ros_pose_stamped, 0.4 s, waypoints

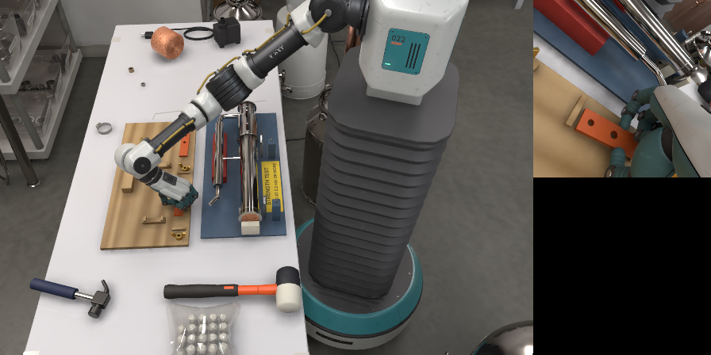R 303 -518 754, 10 3 -99, -30 95 0, 12, tips 18 26 107, 22 62 107, 6 44 71, -10 40 63, -21 39 56. Base. Camera 1044 -18 1870, -62 -20 -76, -31 95 0
pose: {position: {x: 0.3033, y: -0.5179, z: 0.7543}, orientation: {x: -0.153, y: 0.987, z: 0.008, w: 0.053}}
gripper: {position: 0.0120}
thumb: {thumb_x: 0.0177, thumb_y: 0.0260, thumb_z: 0.1065}
index: {index_x: 0.0219, index_y: 0.0621, index_z: 0.1072}
middle: {middle_x: 0.0062, middle_y: 0.0438, middle_z: 0.0708}
ring: {ring_x: -0.0099, ring_y: 0.0400, ring_z: 0.0625}
little: {little_x: -0.0210, little_y: 0.0394, little_z: 0.0564}
base: {forward: 0.0000, left: 0.0000, turn_left: 0.000}

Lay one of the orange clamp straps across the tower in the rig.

pose: {position: {x: 0.3035, y: -0.5180, z: 0.8275}, orientation: {x: -0.153, y: 0.987, z: 0.008, w: 0.053}}
gripper: {position: 0.0000}
thumb: {thumb_x: 0.0183, thumb_y: 0.0411, thumb_z: 0.1003}
index: {index_x: 0.0211, index_y: 0.0442, index_z: 0.0979}
middle: {middle_x: 0.0063, middle_y: 0.0439, middle_z: 0.0649}
ring: {ring_x: -0.0098, ring_y: 0.0410, ring_z: 0.0569}
little: {little_x: -0.0212, little_y: 0.0407, little_z: 0.0524}
base: {forward: 0.0001, left: 0.0000, turn_left: 0.000}
